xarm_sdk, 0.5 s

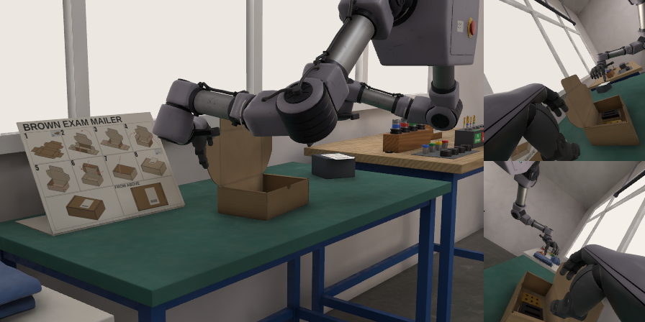R 403 -173 992, 8 67 -74, 18 72 67, 46, tips 15 16 125, 23 77 126, 5 77 125, -13 77 122, -35 78 109. L 439 278 996, 14 -61 -78, -43 67 -60, 58, tips 15 -10 124, 24 -83 126, 5 -83 125, -14 -83 122, -36 -83 110. Base. Camera -460 1498 1221, 54 -83 -16, -84 -55 0
right.set_servo_cartesian([402.9, -173.4, 991.6, 137.9, -3.8, 169.1])
right.set_gripper_position(406)
right.move_thumb(14.9, 16.3, 124.8)
right.move_index(23.2, 77.0, 125.6)
right.move_middle(5.0, 77.2, 125.4)
right.move_ring(-13.5, 77.3, 121.7)
right.move_little(-34.5, 77.9, 109.3)
left.set_servo_cartesian([439.2, 277.7, 996.4, -142.5, -9.5, -154.7])
left.set_gripper_position(515)
left.move_thumb(15.1, -10.2, 124.2)
left.move_index(23.8, -83.3, 125.7)
left.move_middle(5.0, -83.2, 125.2)
left.move_ring(-14.0, -83.0, 121.8)
left.move_little(-35.6, -83.0, 109.6)
base.move(0.0, 0.0, 0.0)

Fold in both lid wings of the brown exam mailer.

right.set_servo_cartesian([447.9, -180.2, 1041.3, 110.4, -30.7, 164.0])
right.set_gripper_position(463)
right.move_thumb(14.8, 12.3, 124.8)
right.move_index(23.4, 81.2, 125.6)
right.move_middle(5.0, 81.4, 125.4)
right.move_ring(-13.6, 81.5, 121.7)
right.move_little(-35.4, 81.6, 109.4)
left.set_servo_cartesian([451.8, 184.4, 1043.3, -110.2, -32.1, -163.1])
left.set_gripper_position(517)
left.move_thumb(15.1, -10.3, 124.2)
left.move_index(23.9, -84.1, 125.7)
left.move_middle(5.0, -83.1, 125.2)
left.move_ring(-14.1, -82.9, 121.8)
left.move_little(-35.8, -83.0, 109.6)
base.move(-0.3, 0.0, 0.0)
